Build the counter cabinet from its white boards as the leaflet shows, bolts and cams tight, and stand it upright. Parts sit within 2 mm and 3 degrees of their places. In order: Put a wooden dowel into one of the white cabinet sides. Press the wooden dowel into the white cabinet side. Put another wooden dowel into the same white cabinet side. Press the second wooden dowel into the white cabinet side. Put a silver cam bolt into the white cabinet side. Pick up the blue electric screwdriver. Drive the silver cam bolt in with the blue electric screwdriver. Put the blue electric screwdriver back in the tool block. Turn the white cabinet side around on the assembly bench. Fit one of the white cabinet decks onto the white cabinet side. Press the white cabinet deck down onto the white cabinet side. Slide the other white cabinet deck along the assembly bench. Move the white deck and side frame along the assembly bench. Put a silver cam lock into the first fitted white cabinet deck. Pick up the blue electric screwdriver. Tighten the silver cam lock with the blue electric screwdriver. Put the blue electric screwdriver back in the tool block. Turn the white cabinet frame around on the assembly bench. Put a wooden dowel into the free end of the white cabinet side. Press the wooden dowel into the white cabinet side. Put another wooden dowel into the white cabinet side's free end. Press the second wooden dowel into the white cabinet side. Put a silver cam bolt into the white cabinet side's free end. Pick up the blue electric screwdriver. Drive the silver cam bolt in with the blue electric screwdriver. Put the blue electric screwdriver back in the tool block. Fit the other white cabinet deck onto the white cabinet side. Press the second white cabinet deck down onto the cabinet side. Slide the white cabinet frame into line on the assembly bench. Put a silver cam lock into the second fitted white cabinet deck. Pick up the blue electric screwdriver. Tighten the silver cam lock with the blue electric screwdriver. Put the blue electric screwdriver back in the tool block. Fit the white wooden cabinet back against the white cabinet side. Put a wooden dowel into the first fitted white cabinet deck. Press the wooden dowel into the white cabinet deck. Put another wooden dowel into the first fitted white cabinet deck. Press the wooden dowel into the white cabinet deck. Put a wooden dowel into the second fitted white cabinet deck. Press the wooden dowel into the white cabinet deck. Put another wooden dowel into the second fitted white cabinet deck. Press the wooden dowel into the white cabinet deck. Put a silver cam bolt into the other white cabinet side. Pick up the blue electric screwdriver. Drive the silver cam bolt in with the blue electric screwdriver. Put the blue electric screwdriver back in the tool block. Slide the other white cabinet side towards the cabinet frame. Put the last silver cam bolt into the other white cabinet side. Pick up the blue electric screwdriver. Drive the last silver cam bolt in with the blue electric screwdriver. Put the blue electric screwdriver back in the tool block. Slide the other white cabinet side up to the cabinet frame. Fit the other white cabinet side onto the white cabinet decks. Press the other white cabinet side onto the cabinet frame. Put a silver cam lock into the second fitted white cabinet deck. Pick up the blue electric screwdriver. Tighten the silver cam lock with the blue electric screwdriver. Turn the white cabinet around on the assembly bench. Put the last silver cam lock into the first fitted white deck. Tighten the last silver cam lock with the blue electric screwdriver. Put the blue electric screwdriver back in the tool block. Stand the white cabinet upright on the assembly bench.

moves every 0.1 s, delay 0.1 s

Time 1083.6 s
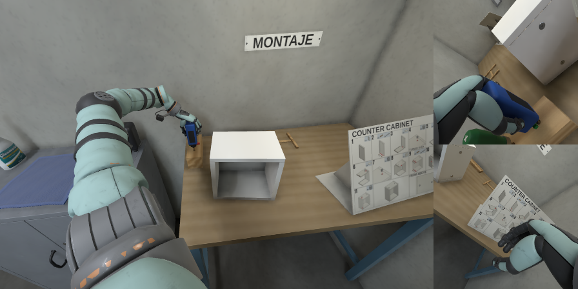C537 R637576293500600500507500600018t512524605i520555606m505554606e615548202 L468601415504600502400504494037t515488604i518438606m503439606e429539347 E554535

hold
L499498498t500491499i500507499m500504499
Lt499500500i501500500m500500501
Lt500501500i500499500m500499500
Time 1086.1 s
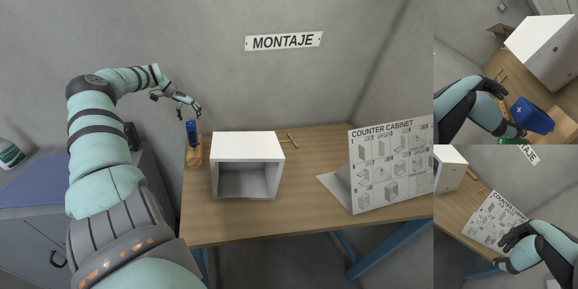C537 R637548293500600500507500600018t512524605i520555606m505554606e611531208 L468576415504600502400504494061t513497604i517423606m503423605e431528344 E554535

L500494497
hold
hold
R499498498
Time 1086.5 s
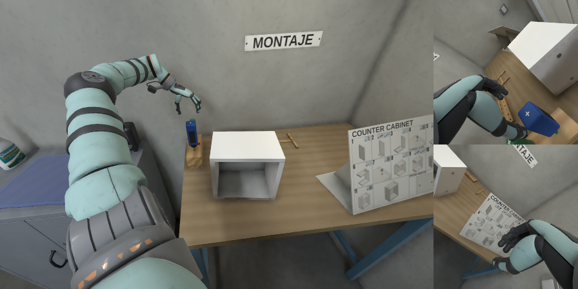C537 R637546293500600500507500600018t512524605i520555606m505554606e611530207 L468574415504600502400504494062t513498605i517423606m503423605e431528344 E554535

hold
B502497505
B505491513
L501498497 B508484522
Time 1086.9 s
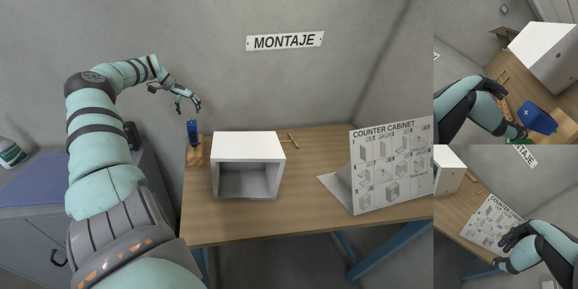C537 R637545292500600500507500600018t512524605i520555606m505554606e612530207 L468574415504600502400504494062t513498605i517423606m503423605e433528343 E554535

B512477531
B516471540
B519466548
B522462555
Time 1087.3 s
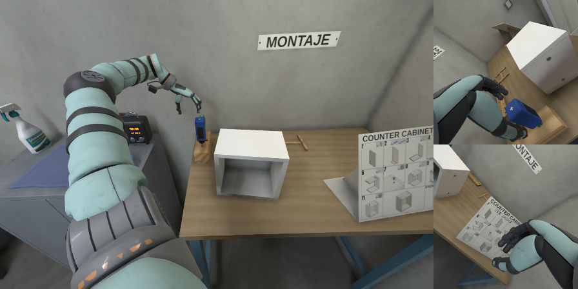C537 R637546292500600500507500600018t512524605i520555606m505554606e612530207 L469574415504600502400504494062t513498605i517423606m503423605e432528344 E554535

B525457561
B528453567
B530450572
B532448576
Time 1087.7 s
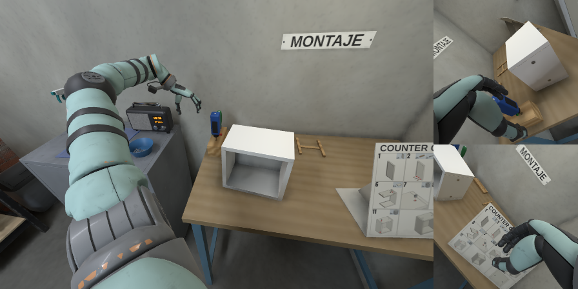C537 R637546293500600500507500600018t512524605i520555606m505554606e612530208 L469574415504600502400504494062t513498605i517423606m503423605e432528344 E554535

B533446578
B534445580
B534445581
B534445581
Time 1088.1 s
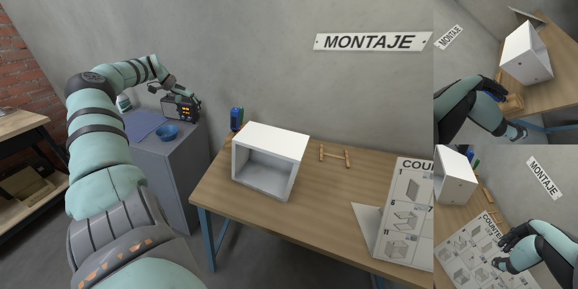C537 R637546293500600500507500600018t512524605i520555606m505554606e611530208 L468574415504600502400504494062t513498605i517423606m503423605e431528345 E554535

B533445579
B531447575
B530450572
B528454567
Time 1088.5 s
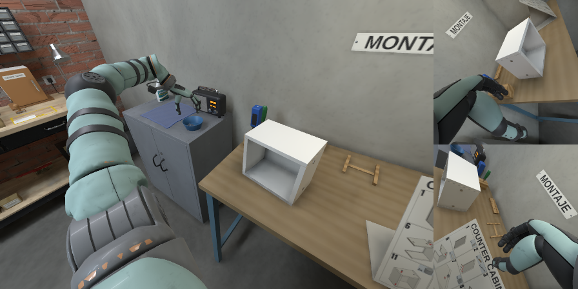C537 R637546293500600500507500600018t512524605i520555606m505554606e611530208 L468574415504600502400504494062t513498605i517423606m503423605e431528345 E554535

B525458561
B522462555
B519466548
B516472540
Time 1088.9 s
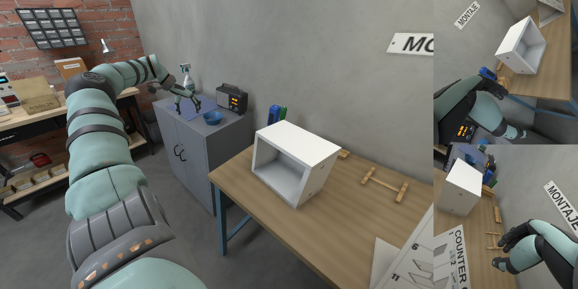C537 R636546293500600500507500600018t512524605i520555606m505554606e610530208 L468574415504600502400504494062t513498605i517423606m503423605e430528344 E554535

B513478531
B509484522
B505491513
hold
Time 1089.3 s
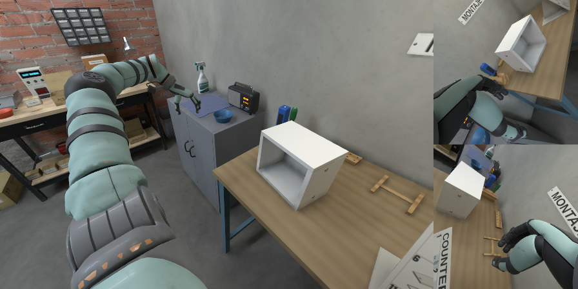C537 R636546293499600500507500600018t512524605i520555606m505554606e610530208 L467573415504600502400504494062t513498605i517423606m503423605e430528344 E554535

hold
R497498500
hold
hold
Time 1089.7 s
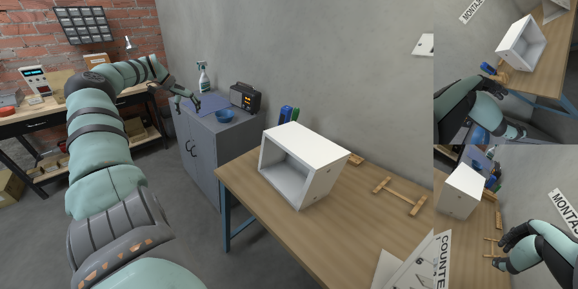C537 R637546293500600500507500600018t512524605i520555606m505554606e611530207 L468574415504600502400504494062t513498605i517423606m503423605e432528344 E554535

hold
hold
hold
hold
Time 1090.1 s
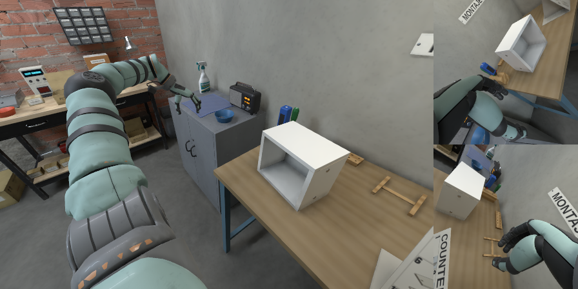C537 R637546293500600500507500600018t512524605i520555606m505554606e611530208 L468574415504600502400504494062t513498605i517423606m503423605e431528344 E554535

L500498496503502499500t500496500i500503500m500504501
L503497493506505498500t500491500i500508500m500510501
L506497489509507497500t500489500i500511500m500511500
L510498485511508496500t500497500i500501500m500501500
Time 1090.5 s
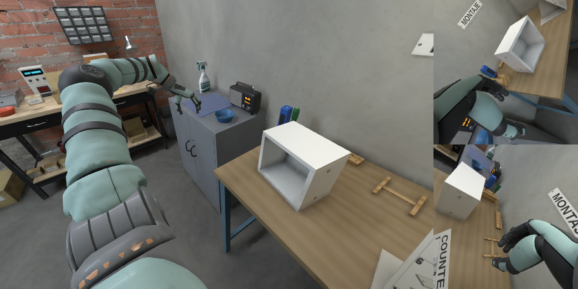C537 R637546293500600500507500600018t512524605i520555606m505554606e611530207 L470574413507599510400507501048t513491605i517430606m503431606e432521341 E554535

L515501478512510495500t500490499i500505499m500503499
L520505472514511494500t500498500i500503500m500502500
L526508466516512492500t500495499i500505499m500504499
L531510461517513491500t500501500i500502500m500502500
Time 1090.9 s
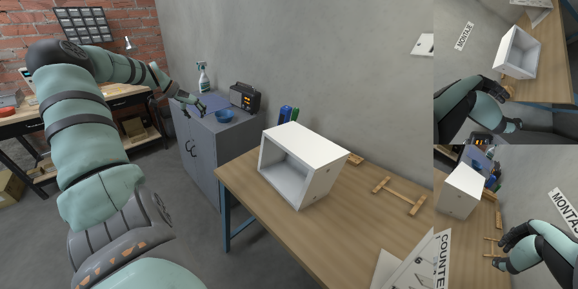C537 R637546293500600500507500600018t512524605i520555606m505554606e611530208 L479576403519594529403514519039t513486604i517434605m503434605e430510332 E554535

L535512458517513491500
L538514457517512491500
L539514458516512491500
L538513460515511491500
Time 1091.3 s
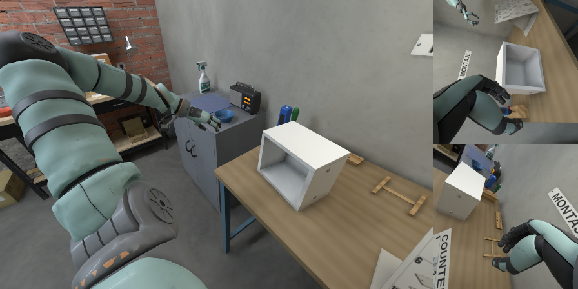C537 R637546293500600500507500600018t512524605i520555606m505554606e611530208 L495582386538580547410518540039t513486604i517435605m503434605e424511327 E554535

L535512464513510492500
L531511469511509493500
L526510474510507494500
L523508476509506494500
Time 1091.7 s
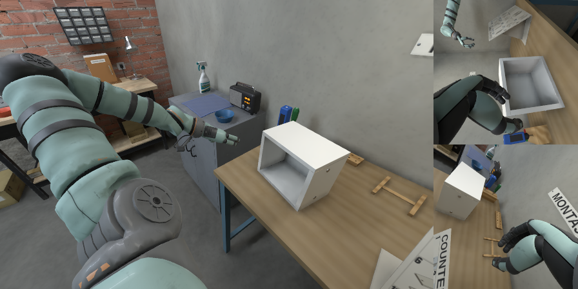C537 R637546293500600500507500600018t512524605i520555606m505554606e611530208 L510588373552566554418519554039t513486604i517435605m503434605e420519330 E554535

L520506479508505495500
L517506482507504496500
L515505484506504497500
R500499498 L515504485506504497500
